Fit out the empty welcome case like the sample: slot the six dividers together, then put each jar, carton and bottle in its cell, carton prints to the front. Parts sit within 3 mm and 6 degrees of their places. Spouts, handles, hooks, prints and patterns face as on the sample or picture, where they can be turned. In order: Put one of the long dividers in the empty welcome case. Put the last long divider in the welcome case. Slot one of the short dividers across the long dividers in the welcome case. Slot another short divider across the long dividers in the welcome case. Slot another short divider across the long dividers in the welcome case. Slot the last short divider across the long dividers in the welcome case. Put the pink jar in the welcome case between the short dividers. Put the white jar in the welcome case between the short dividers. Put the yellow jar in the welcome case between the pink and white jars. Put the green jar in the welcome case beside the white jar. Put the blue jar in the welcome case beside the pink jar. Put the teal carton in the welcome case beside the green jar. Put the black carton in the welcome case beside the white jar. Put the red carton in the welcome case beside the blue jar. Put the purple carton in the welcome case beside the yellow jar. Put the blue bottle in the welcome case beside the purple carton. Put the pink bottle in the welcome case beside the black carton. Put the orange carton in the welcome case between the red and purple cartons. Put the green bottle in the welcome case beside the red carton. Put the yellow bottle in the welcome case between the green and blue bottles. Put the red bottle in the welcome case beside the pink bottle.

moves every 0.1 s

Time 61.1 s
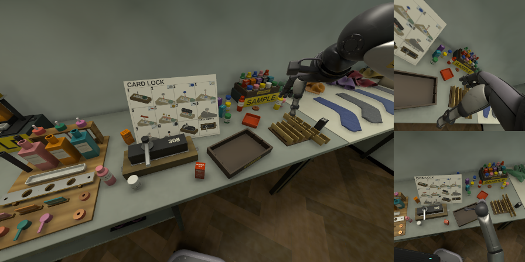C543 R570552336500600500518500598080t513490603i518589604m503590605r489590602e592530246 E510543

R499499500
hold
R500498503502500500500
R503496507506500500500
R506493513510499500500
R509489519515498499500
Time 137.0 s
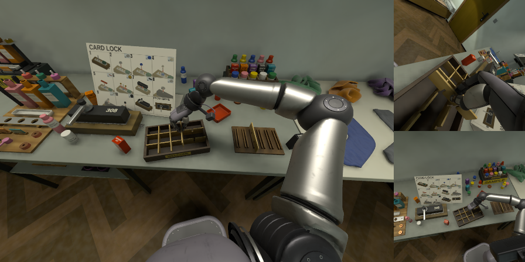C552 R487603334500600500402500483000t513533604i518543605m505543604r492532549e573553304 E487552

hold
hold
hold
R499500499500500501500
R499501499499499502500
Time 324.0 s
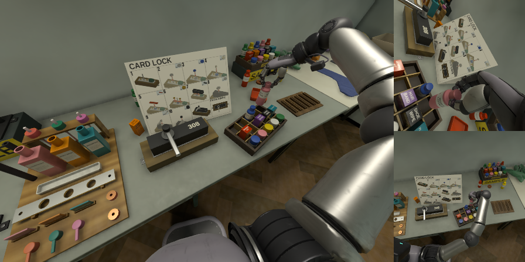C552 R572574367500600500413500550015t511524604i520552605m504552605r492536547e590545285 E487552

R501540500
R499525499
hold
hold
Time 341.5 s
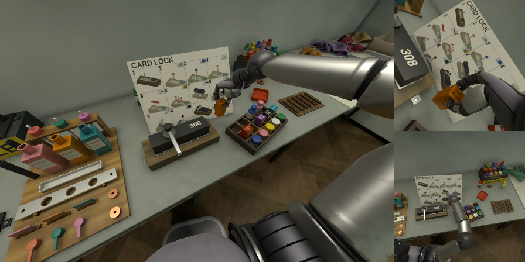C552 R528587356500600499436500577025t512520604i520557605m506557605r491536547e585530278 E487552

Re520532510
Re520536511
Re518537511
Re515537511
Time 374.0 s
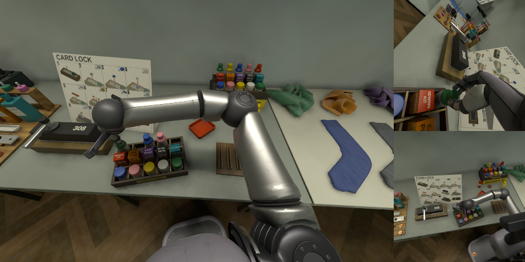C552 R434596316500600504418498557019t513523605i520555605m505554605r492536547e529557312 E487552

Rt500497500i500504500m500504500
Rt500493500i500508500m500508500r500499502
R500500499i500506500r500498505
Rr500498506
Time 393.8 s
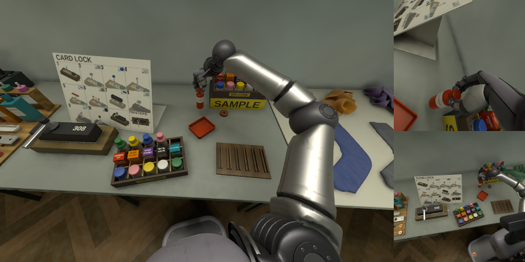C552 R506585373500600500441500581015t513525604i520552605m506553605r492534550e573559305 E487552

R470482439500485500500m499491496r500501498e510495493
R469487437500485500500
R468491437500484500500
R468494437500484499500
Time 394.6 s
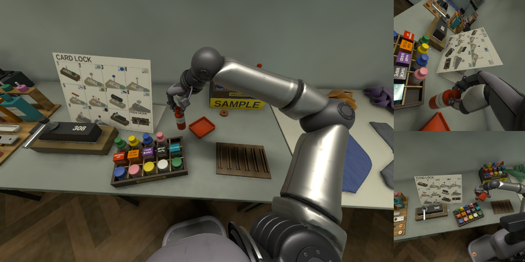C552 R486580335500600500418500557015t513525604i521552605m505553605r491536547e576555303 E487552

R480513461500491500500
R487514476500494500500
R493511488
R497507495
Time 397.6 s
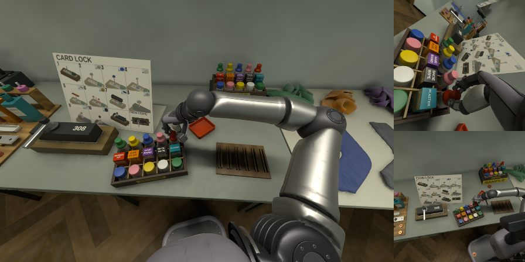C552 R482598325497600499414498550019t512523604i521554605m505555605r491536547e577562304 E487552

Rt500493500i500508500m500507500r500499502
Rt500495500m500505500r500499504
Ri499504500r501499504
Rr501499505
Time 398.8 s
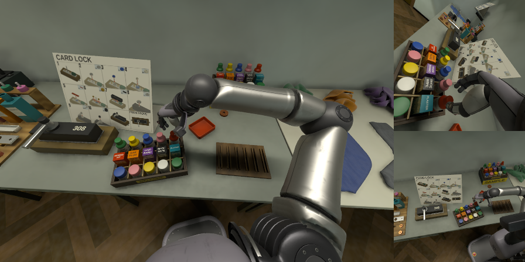C552 R481585320496600499414497550032t512517604i520561606m505561605r492534555e577557303 E487552

R498455456e495474494
R498463462e495479495
R498474472
R499485483
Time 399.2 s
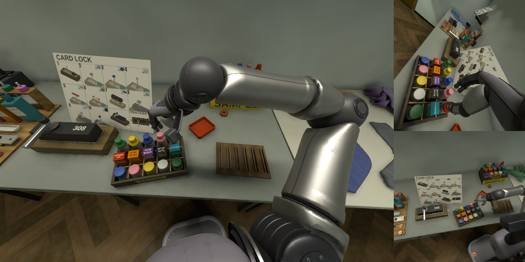C552 R481572308497600499414497550032t512517604i520561606m505561605r492534555e575549301 E487552

R499492491
hold
hold
hold
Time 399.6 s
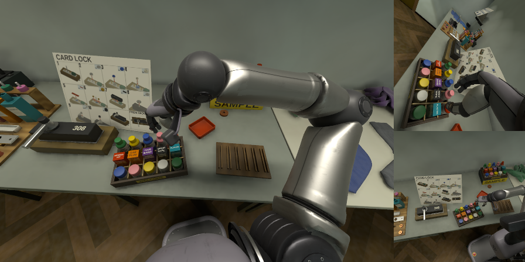C552 R481570305497600499413498550032t512517604i520561606m505561605r492534555e575548301 E487552

hold
hold
hold
R499500501
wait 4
Rt500496500i500504500m500505500
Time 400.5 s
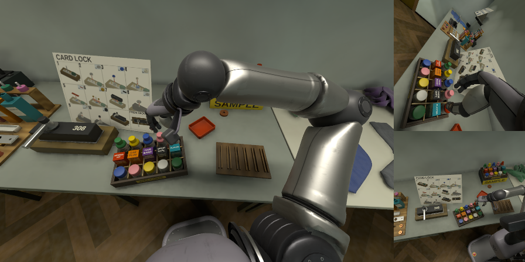C552 R481570306497600499413498550032t512517604i520561606m505561605r492534555e575548301 E487552

Rt500488500i500513500m500513500
Rt500487500i500513500m500514500
hold
hold
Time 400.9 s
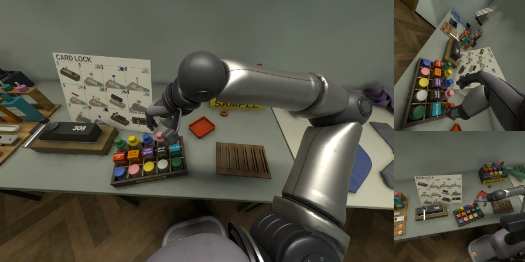C552 R481570306497600499413498550057t512505604i520574606m505575605r492534555e575548301 E487552

hold
Ri500501500
hold
hold
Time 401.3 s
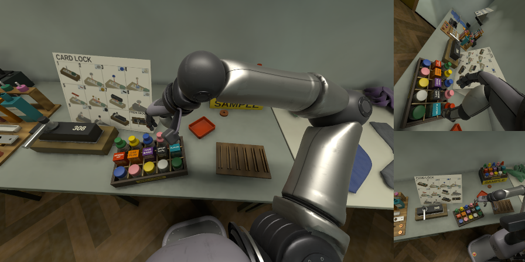C552 R481570306497600499413498550060t512503604i520575606m505576605r492534555e575548301 E487552

hold
hold
hold
hold
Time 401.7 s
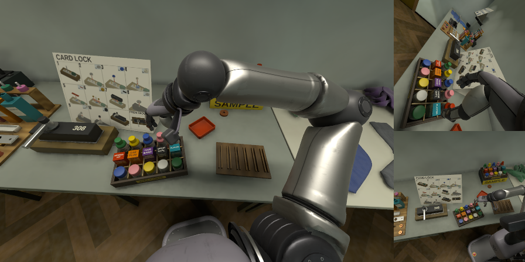C552 R481570306497600499413498550060t512503604i520576606m505576605r492534555e575548301 E487552

done
